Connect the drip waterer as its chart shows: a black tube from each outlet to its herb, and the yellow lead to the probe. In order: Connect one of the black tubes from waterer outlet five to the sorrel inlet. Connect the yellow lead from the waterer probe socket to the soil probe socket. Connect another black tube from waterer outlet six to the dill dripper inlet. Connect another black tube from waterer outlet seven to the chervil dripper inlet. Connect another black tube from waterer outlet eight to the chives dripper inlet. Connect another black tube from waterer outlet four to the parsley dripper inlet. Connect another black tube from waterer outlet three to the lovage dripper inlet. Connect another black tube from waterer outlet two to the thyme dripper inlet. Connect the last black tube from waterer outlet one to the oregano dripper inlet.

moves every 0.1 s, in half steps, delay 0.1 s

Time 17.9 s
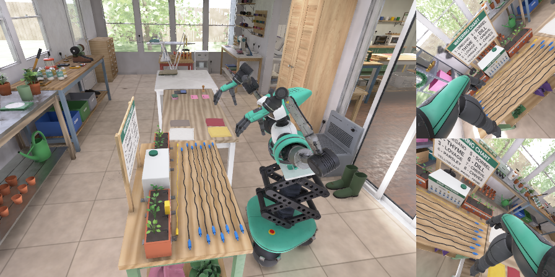C530 R525625571500600500400500503096t515488623i521606624m504606625r487607622l472604602e572618641 L548627482501600499600499498096t515512623i521394624m504394625r487393622l472396602e619639444

hold
R503492499 L502494501
R504480500e497490497 L504480500e513480501
R509464500499500502500e497476497 L507464499499500502500e522460501
R509450500e502462496 L509450500e528442502
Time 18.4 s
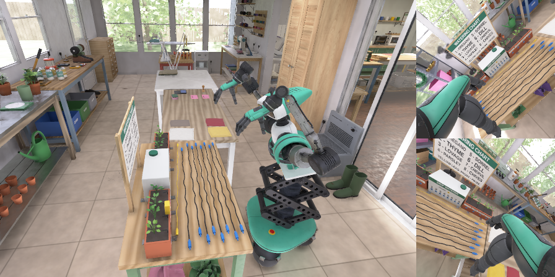C530 R525621571500600499400500503096t515488623i521606624m504606625r487607622l472604602e572616641 L549623482500600499600500498096t515512623i521394624m504394625r487393622l472396602e621634445

R509444500501500503500e505456494 L508444501e526434505
R502442501e508454493 L504444502e524432506
R497452501e509456495 L497452501502500501500e521440503
R497458501e508458497 L496458500e519446502
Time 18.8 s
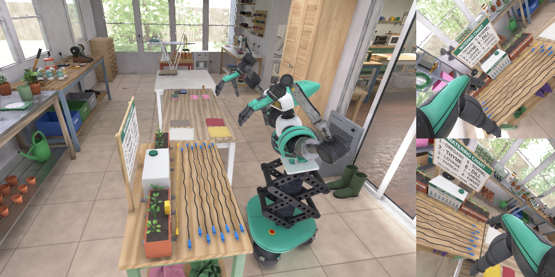C530 R527609571499600500400499503096t515488623i521606624m504606625r487607622l472604602e574606639 L550612482500600499600500497096t515512623i521394624m504394625r487393622l472396602e626621446

R498460499e508460497 L498460499e517448501
R500458500e510458498 L500458500e514446502
R500460500e510458498 L500458500e514446502
R498460499e508460497 L498458499e514446504
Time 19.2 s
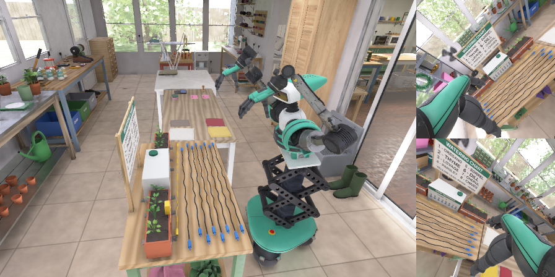C530 R527601571499600500400499503096t515488623i521606624m504606625r487607622l472604602e576598638 L550603482500600500600500497096t515512623i521394624m504394625r487393622l472396602e630609447

R498464499e508462497 L497462501e513448501
R496462500e508460497 L497462501498500499500e512446503
R496460500e506460496 L497462501e510446502
R496468500499500497500e504464500 L496466500e509450500
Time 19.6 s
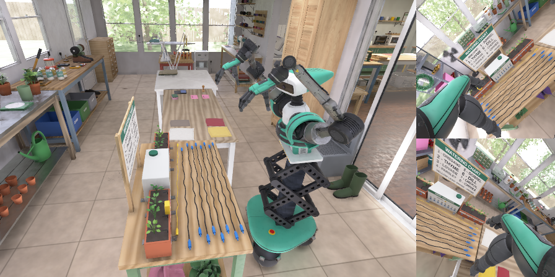C530 R526593571499600500400499503096t515488623i521606624m504606625r487607622l472604602e577589637 L549595482500600499600500497096t515512623i521394624m504394625r487393622l472396602e632598447

R497482501e501474503 L496480500501500498500e508464497
R496496500 L496494500
L496502500
hold
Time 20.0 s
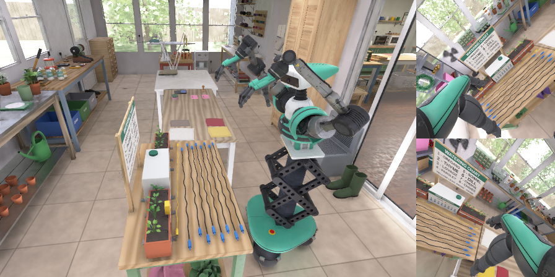C530 R525591571500600499400500503096t515488623i521606624m504606625r487607622l472604602e577586638 L549593482501600499600499497096t515512623i521394624m504394625r487393622l472396602e633593447

hold
hold
B501501501
B506508506
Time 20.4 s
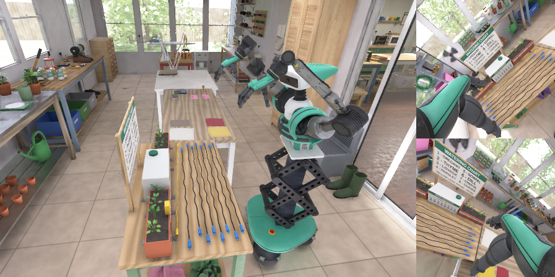C530 R525591571500600499400500503096t515488623i521606624m504606625r487607622l472604602e577586638 L548593482501600499600499498096t515512623i521394624m504394625r487393622l472396602e633593447

B515519514
B523531521
B530540528
B534546532
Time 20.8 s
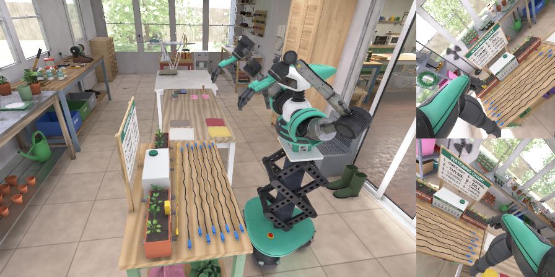C530 R516591554500600499400500497096t515488623i521606624m504606625r487607622l472604602e564586623 L545593466501600499600499503096t515512623i521394624m504394625r487393622l472396602e631593435

B535547534
B533545532
B529539528
B523530521
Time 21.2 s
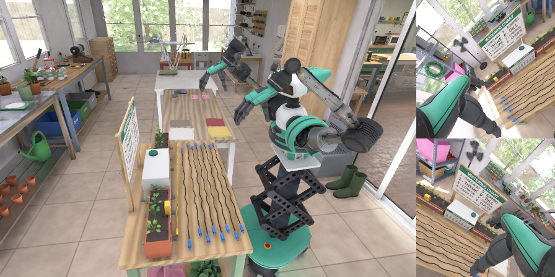C530 R503591522500600500401500488096t515488623i521606624m504606625r487607622l472604602e546586597 L540593438501600500599499512096t515512623i521394624m504394625r487393622l472396602e629593417

B514518513
hold
hold
hold
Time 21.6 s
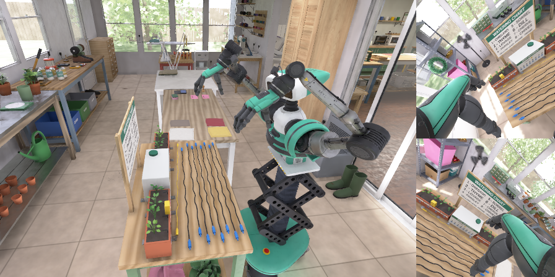C530 R501591515500600500401500486096t515488623i521606624m504606625r487607622l472604602e541586590 L539593431501600500599499514096t515512623i521394624m504394625r487393622l472396602e628593412

hold
hold
hold
Li499500500m500504500
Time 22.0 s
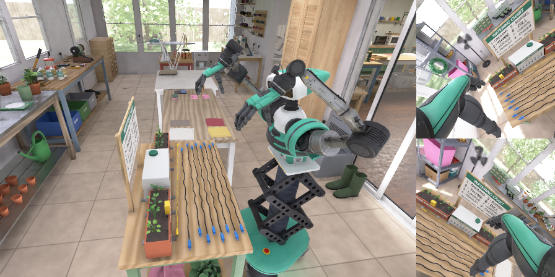C530 R501591515500600500401500486096t515488623i521606624m504606625r487607622l472604602e541586590 L539593431501600500599499514096t515512623i521394624m504394625r487393622l472396602e628593412

Li498500500m500524497r500516501l500505502
Li496500500m501550480r500543492l502529507
Li495500500m502554456r502562465l506558491
Lm502533457r503547448l507558463
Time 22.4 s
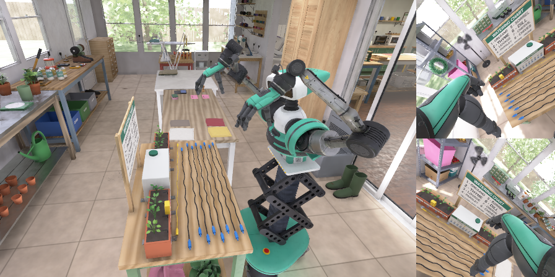C530 R501591516500600499401500486096t515488623i521606624m504606625r487607622l472604602e542586590 L539593432501600499599499514077t515512623i517394624m505445603r488440611l474430608e628593412

Lm501511475l505531455
Lm500502493r501503481l501506468
Lm500501495
Lr500499496l500500495
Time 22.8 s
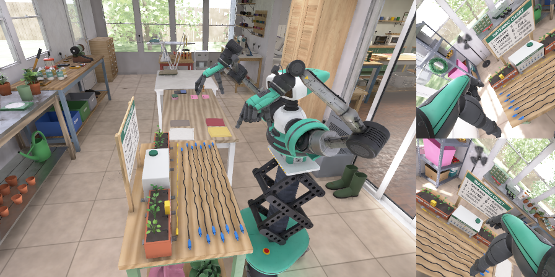C530 R501591515500600499401500486096t515488623i521606624m504606625r487607622l472604602e542586590 L539593432501600499599499514071t515512623i515396624m506456577r490461570l479461561e628593412

L500502496l500500498
L498512481498496499500r500500498
L491528461496492498500r500500499
L488546440495490498500
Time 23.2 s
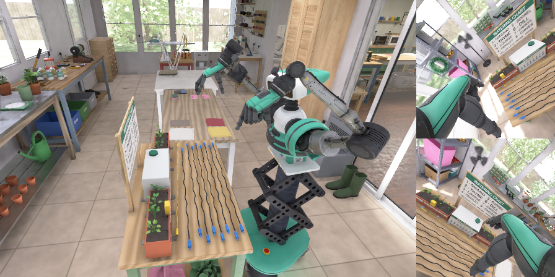C530 R501591516500600499401500486096t515488623i521606624m504606625r487607622l472604602e542586590 L539596428501600498599499517071t515512623i515396624m506456574r490460567l479461560e628595411

L484566420494488495500
L480584408490486493500
L478604404486484492500e483578466
L476624408485486489500
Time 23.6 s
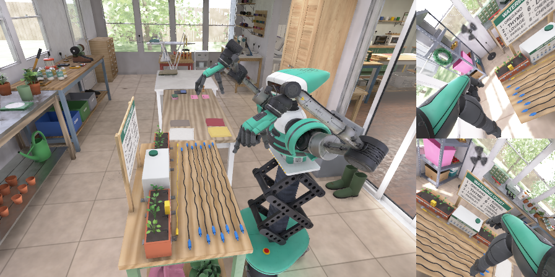C530 R501591515500600499401500486096t515488623i521606624m504606625r487607622l472604602e542586590 L535612410506600492596496526071t515512623i515396624m506456574r490460566l479461560e626607404

L471638419482488487500
L465646436478492486500
L460650458476496485500e459606484
L455648484475502487500e450612495
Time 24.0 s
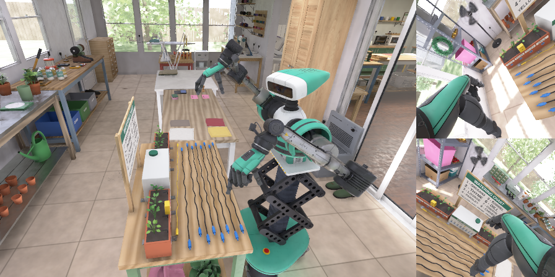C530 R501591515500600499401500486096t515488623i521606624m504606625r487607622l472604602e542586590 L529642395517597480594490533071t515512623i515396624m506456574r490460566l479461560e619629399

L449638512472508489500e445612506
L446626537470512493500e442604516
L441604557470514498500e441598524
L443586573473516501500e439590532
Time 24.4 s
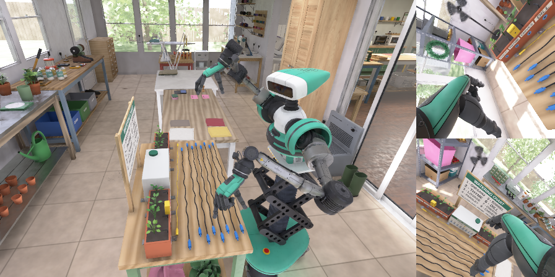C530 R501591515500600499401500486096t515488623i521606624m504606625r487607622l472604602e541586590 L518668401520590461596491528071t515512623i515396624m506456574r490460566l479461560e608650402

L445564583476518504500e444578536
L451544588477518507500e450564537
L459530585481518509500e457554537
L466516575485514509500e464542532
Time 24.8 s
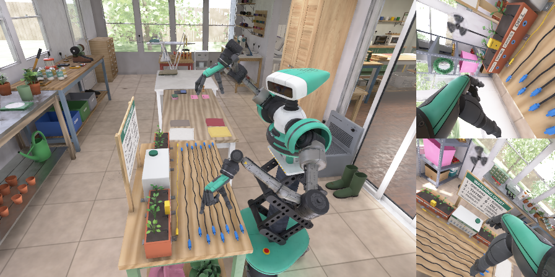C530 R501591515500600499401500486096t515488623i521606624m504606625r487607622l472604602e542586590 L507678418510583445599499516071t515512623i515396624m506456574r490460566l479461560e597665410

L475508559490512508500e472532527
L485504542492508507500
L492502523
hold
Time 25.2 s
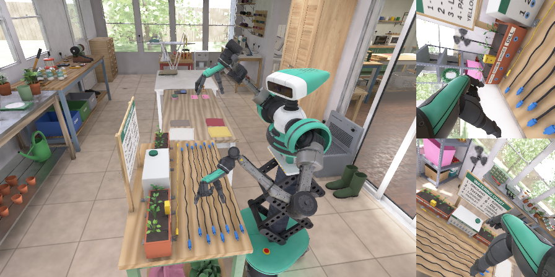C530 R501591516500600499401500486096t515488623i521606624m504606625r487607622l472604602e542586590 L503679427503580440599504510071t515512623i515396624m506456574r490460566l479461560e592669414

hold
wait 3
Ri499500500m500490500r500497501
Ri497500500m500466493r500476499l501488505
Ri495500500m501445471r501442481l504457504
